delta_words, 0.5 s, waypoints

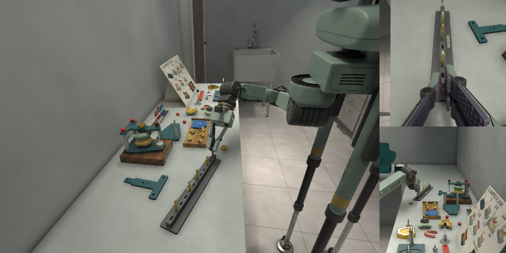R 66 429 617, -36 67 -65, -88 0 48, 6. Base. Camera 503, -3 48 88, 100 5 0

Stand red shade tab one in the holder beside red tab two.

R left 13 up 106 away 9 cw 3 close 6 B500500500
